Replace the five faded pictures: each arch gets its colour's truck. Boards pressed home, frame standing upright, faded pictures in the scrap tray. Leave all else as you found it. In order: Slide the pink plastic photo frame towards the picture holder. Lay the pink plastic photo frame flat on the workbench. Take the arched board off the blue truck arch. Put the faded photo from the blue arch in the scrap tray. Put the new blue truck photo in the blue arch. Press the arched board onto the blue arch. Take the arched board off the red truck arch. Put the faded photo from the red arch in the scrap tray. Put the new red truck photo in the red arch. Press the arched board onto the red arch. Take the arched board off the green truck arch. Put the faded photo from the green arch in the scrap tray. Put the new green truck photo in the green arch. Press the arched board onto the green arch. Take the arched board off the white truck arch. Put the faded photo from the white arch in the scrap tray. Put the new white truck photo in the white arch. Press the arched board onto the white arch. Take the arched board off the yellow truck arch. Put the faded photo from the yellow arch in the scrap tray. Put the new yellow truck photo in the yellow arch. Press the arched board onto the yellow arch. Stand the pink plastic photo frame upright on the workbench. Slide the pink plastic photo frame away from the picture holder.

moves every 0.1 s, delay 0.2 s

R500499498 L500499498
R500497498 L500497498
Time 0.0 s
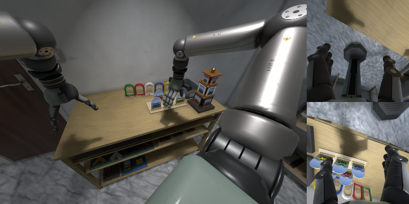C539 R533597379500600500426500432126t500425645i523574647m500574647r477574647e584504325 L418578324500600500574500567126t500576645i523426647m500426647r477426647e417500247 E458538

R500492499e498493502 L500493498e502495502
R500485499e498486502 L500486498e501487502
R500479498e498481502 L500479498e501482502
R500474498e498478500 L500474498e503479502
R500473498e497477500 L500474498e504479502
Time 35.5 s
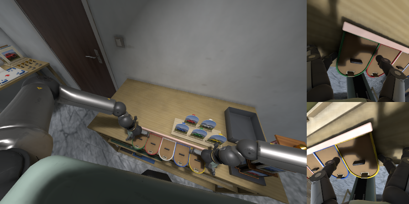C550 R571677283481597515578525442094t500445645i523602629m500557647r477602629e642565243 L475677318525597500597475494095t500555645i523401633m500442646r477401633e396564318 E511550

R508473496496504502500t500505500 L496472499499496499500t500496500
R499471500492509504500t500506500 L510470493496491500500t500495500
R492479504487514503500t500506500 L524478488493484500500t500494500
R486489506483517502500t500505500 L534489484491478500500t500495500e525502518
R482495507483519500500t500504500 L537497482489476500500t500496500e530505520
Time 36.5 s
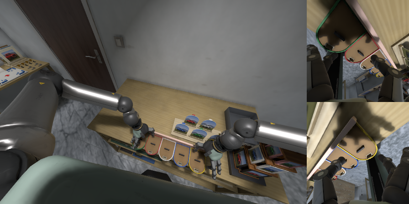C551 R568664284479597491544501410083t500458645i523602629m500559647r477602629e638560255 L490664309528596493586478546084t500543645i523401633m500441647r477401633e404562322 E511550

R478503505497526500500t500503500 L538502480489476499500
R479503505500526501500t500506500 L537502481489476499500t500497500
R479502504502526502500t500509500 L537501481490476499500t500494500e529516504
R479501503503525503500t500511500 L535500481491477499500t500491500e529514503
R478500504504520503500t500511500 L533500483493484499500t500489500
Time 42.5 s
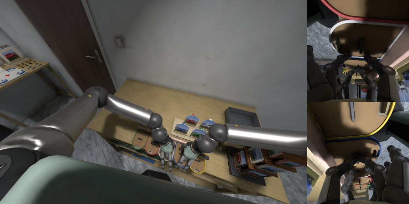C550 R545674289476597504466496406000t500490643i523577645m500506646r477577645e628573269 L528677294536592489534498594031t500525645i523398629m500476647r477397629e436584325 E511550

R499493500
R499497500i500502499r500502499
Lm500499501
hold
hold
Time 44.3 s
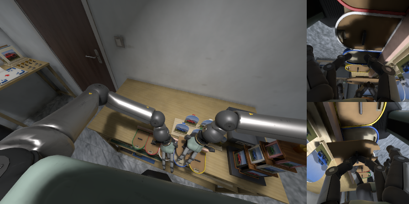C550 R547653296475597505466496406000t500489643i523576645m500506646r477577645e630561270 L530671291535593488534499594030t500524645i523398629m500477647r477397629e440581327 E511550

R543470526t500523487m500463474 L516495476498502505500
R548478525500501499500t500526484m500460469 L513496481498501504500
R551484524501501499500t500525485m500461470r500499500 L510497485
R552490522t500520490i500497501m500467479r500497501 L504498491499500501500
R554494521t500514494i500496502m500475486r500496501e506494486
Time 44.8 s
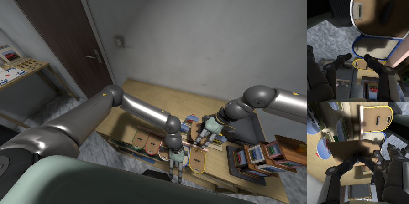C550 R568634311475597505466497406000t500489643i523578645m500506646r477578645e637549258 L538669279527595482537507593029t500524645i523398629m500477647r477397629e456581325 E511550

R555497519t500512495i500498501m500478488r500498501
R556501517501500499500r500501500
R556504515i500502499
R557506514t500516492m500473483r500502499
R557508513501501499500t500517491i500502499m500471481
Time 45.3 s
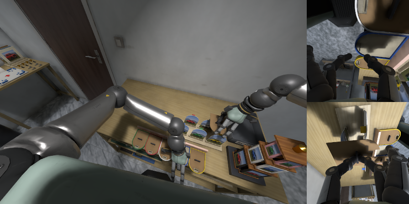C550 R599632322476597507466498406000t500489644i523575647m500507647r477575646e640548250 L539669277526595482537508593029t500524645i523398629m500477647r477397629e459582325 E511550

R557510511t500520489m500467478
R557512508501500499500t500523487m500463474e496500512
R557514507t500520489m500467478
R558515505502500499500t500519490m500468479
R555517501t500514494i500498501m500476486r500498501
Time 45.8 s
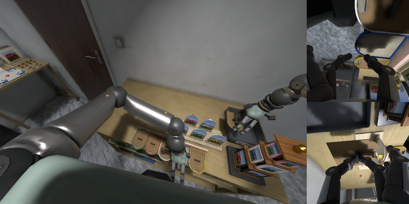C550 R630637329476597507466499406000t500489643i523577646m500506646r477577645e639548252 L539668277526595482537508593029t500524645i523398629m500477647r477397629e458582325 E511550

R554519496501501499500t500517492i500499500m500471482r500499500
R549520491t500521488i500500499m500465475r500501500e483514532
R539518485t500524486i500501499m500462471
R529514481t500527483m500458467
R515509484i500501500m500458466
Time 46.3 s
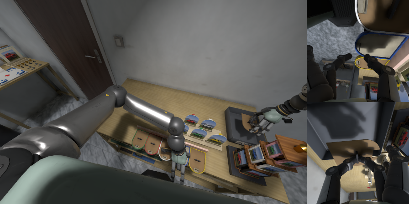C550 R660648328476597509465500406000t500489643i523576646m500506646r477576646e633553265 L539668277526595482537508593029t500524645i523398629m500477647r477397629e458581325 E511550

R505502492t500522488i500499501m500464475r500498501
Rt500516492i500497502m500471482r500497501
Rt500511495m500478487
R497499499i500499500r500499500
Rt500512495i500502499r500501499
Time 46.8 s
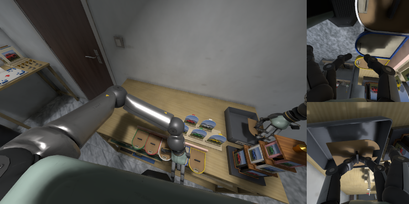C550 R669652323477597509465500406000t500490643i523576646m500506646r477577646e631557268 L539668277526595482537508593029t500524645i523398629m500477647r477397629e458582325 E511550

hold
R497498497
R496498497
hold
hold
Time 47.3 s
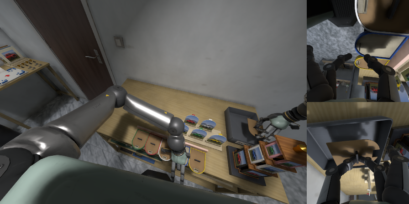C550 R669653323477597509465500406000t500489643i523576646m500506646r477576645e632557267 L539668277526595482537508593029t500524645i523398629m500477647r477397629e458582325 E511550

hold
L499508500t500497500m500503500
L500515500t500495500m500505500
L499516499t500495500m500505500
L499514500501500500500t500495500m500505500
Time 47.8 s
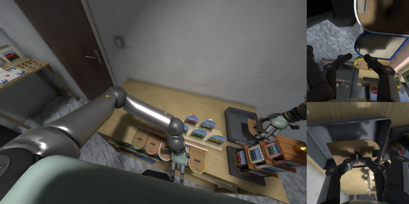C550 R669652323477597509465500406000t500489643i523577646m500506646r477576645e632557267 L539671277526595481536508593027t500523645i523398629m500479647r477397629e458582324 E511550

L499511500t500495500m500505500
L499508500t500495500m500505500
Lt500495500m500505500
Lt500495500m500504500
Lt500495500m500504500
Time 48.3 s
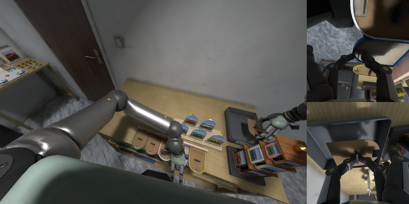C550 R669652323477597509465500406000t500489643i523577646m500506646r477576645e632557267 L539677277526595482537508593014t500516645i523398629m500485646r477397629e458586323 E511550

Lt500495500m500505500
Lt500495500
Lt500495500
Lt500499500m500505500
L499502500t500501500m500505500
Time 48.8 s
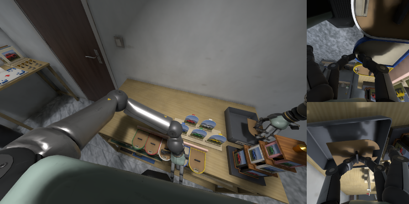C550 R669653323477597509465500406000t500489643i523577646m500506646r477576645e632557267 L539677277526595482537508593005t500510645i523398629m500487647r477397629e458586323 E511550

L499498499m500505500
L498492499t500494498i500500501m500505498r500501501
L499487499t500485494i500502502m500516492r500503503
L499484499t500482491i500506505m500519489r500507506
L499483499t500489495i500506505m500511494r500508506
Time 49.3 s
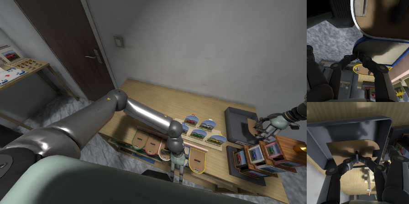C550 R668653323477597509465500406000t500489643i523577646m500506646r477576645e632557266 L539675277526595482537508593000t500510645i523397629m500492646r477397629e458586323 E511550

L499484499t500491496i500506505r500507506
L499490500i500506505m500512494r500506505
Li500507505r500507504
Li500507505
Li500507504r500503502
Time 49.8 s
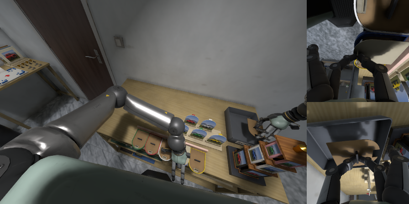C550 R668652323477597509465500406000t500489643i523577646m500506646r477576645e632557267 L539668277526595482537507593000t500507644i523406636m500492646r477406637e458582325 E511550

L499498498i500507504e502496501
L498489498i500507504
L495479499i500507504r500497498
L483476509500498500500
L469480521500497500500
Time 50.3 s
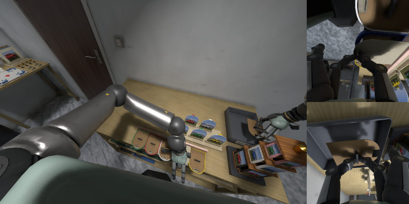C550 R668653323477597509465500406000t500489643i523577646m500506646r477576645e632557267 L539665277526595482537508593000t500507645i523416642m500492646r477414642e459580325 E511550

R497498499 L460486530500494499500
L455491535500492500500
L455493539500490500500
L458493540500490500500i500502500e445486496
L460493541500490500500e448484493
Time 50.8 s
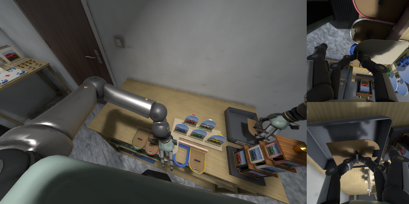C551 R669653323477597509465500406000t500489643i523577646m500506646r477576645e632557267 L521657291528595485527507596000t500507645i523420644m500492646r477414642e438573329 E511550

L462493543500490500500
L464493544500491500500
L465492546501491500500
L468492547501490500500
L471493548500490500500
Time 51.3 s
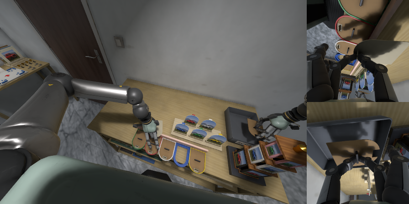C550 R669653323477597509465500406000t500489643i523577646m500506646r477576645e632557267 L500653315531595490508507599000t500507645i523422644m500492646r477414642e409565324 E511550

L473492550500490500500
L474492551500490500500
L477492552501490500500e496490499
L479492553501490500500e501491502
L482492554501490500500e508494506
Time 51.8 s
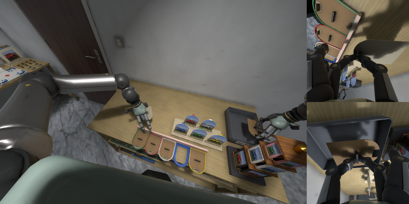C551 R669653323477597509465500406000t500489643i523577646m500506646r477576645e632557267 L486649343532595496490508599000t500507645i523422644m500492646r477414642e397561319 E511550

L485493553500490500500e512496506
L487492556500490499500e518496510
L489494554500490500500i500501501m500514493e524497513
L492493555501491500500m500513494e530495514
L495492554501493500500
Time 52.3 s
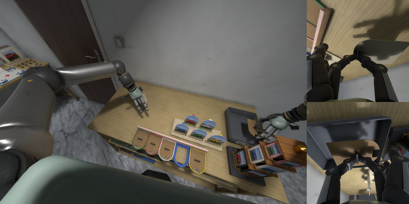C551 R669653323477597509465500406000t500489643i523577646m500506646r477576645e632557267 L477646373533594502471508596000t500507645i523422644m500492646r477414642e401557321 E511550

L496493546501496500500t500489495m500516492
L497495535t500491495m500514493
L498497519t500492496m500512494
hold
hold
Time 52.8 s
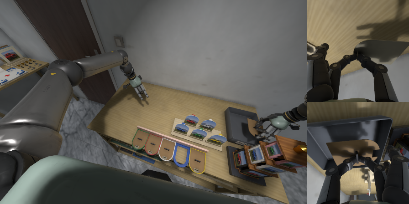C551 R669653322477597509465500406000t500489643i523577646m500506646r477576645e632557266 L475642398533594505463507593000t500507644i523423645m500492646r477414642e419555328 E511550

hold
hold
Rt500513494m500478488r500501500
B500498497
B501493490
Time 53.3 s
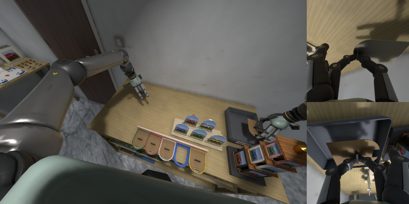C551 R669652323477597509465500406000t500489643i523577646m500506646r477576645e633557266 L475642399532594506463507593000t500507644i523423645m500492646r477414642e421555329 E511550

B503486479
B504479467
B504472456
B505466448
B505461440
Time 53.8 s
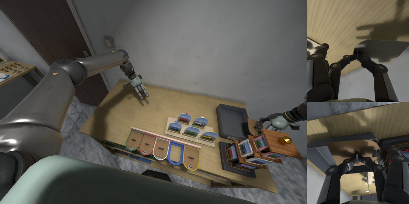C551 R670652322477597509465500406000t500489643i523577646m500506646r477577645e632557268 L476643399533594506463507593000t500507644i523423645m500492646r477414642e419555327 E511550

B505457433
B506453426
B506451423
B506451423
B506449422
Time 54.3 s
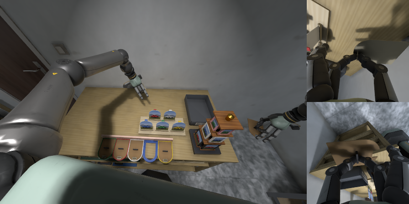C551 R669652322477597509465500406000t500489643i523577646m500506646r477577645e629557269 L475642399532594506463507593000t500507644i523423645m500492646r477414642e415555326 E511550

B506451425
B505454428
B505457432
B505462440
B505467448
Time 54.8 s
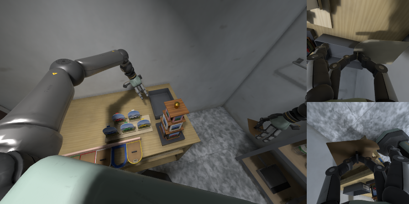C551 R669653322477597509465500406000t500489643i523577646m500506646r477577645e628556269 L475642398532595506463507593000t500507644i523423645m500492646r477414642e414554326 E511550

B504473458
B503479467
B502487479
B501494490
hold
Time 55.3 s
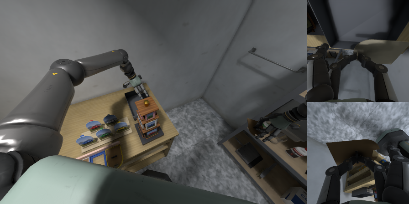C551 R668653323476597509465500406000t500489643i523577646m500506646r477577645e630556267 L474642399532595506463507593000t500507644i523423645m500492646r477414642e417555328 E511550

hold
L498499499500500499500
hold
hold
L501499498
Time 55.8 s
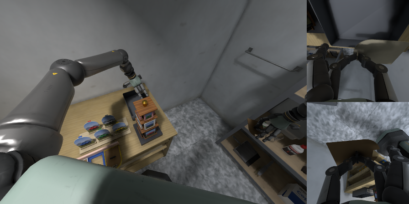C551 R669652323477597509465500406000t500489643i523577646m500506646r477577645e633557266 L475642399533594506463507593000t500507644i523423645m500492646r477414642e421555329 E511550

hold
hold
L498510498
L498521497
L499531497501501499500
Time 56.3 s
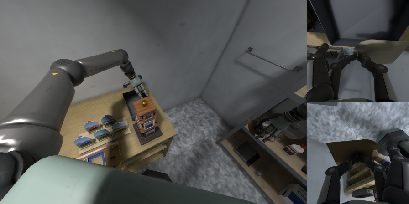C551 R669653323477597509465500406000t500489643i523577646m500506646r477577645e632557266 L475643399533594506463507593000t500507644i523423645m500492646r477414642e420555329 E511550

L499538497
L498541497
L498540497501501499500
L499537496
L498531497
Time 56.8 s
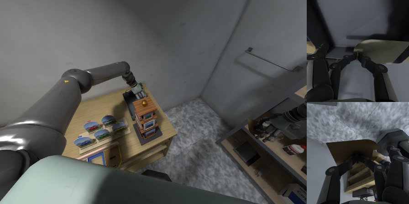C551 R669653323477597509465500406000t500489643i523577646m500506646r477577645e632557266 L475662398534594506465507593000t500507644i523423645m500492646r477414642e423564328 E511550

L499522498
L499514498
L499506498
hold
hold
